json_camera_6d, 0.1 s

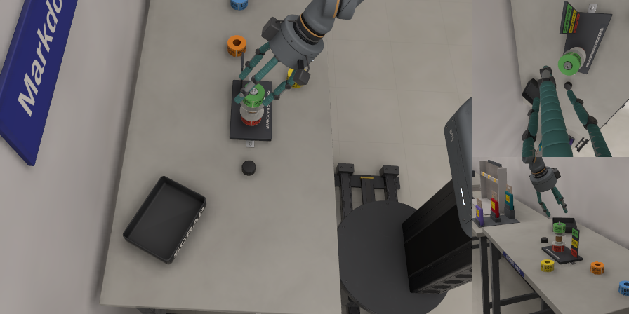R 34 -152 1057, -54 50 68, 53 -43 73, 79. Camera 1902, 2 -44 -90
{"arm": {"position": [0.034, -0.152, 1.057], "rotation": [-0.657, -0.753, 0.031, 0.530, -0.432, 0.730], "gripper": 0.079}}

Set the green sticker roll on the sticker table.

{"arm": {"position": [0.033, -0.163, 1.061], "rotation": [-0.557, -0.820, 0.128, 0.589, -0.282, 0.757], "gripper": 0.079}}
